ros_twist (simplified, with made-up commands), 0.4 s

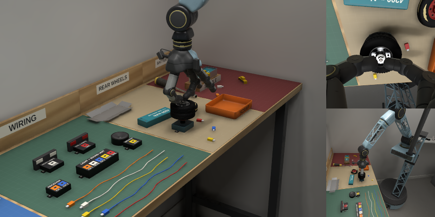R 286 651 102, 1 0 -100, 65 -76 1, 9, tips 0 -17 158, 30 121 160, 0 15 160, -30 122 159. Base. Camera -1209 875 712, 92 -10 -39, -11 -99 -2

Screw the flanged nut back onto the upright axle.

twist: {linear: {x: 0.001, y: 0.001, z: -0.001}, angular: {x: 0.00, y: 0.02, z: 2.05}}
gripper: {position: 0.009}
thumb: {thumb_x: 0.000, thumb_y: 0.000, thumb_z: 0.000}
index: {index_x: 0.000, index_y: 0.003, index_z: -0.002}
middle: {middle_x: 0.000, middle_y: 0.000, middle_z: 0.000}
ring: {ring_x: 0.000, ring_y: 0.003, ring_z: -0.003}
cmd_vel: {linear: {x: 0.000, y: 0.000}, angular: {z: 0.000}}
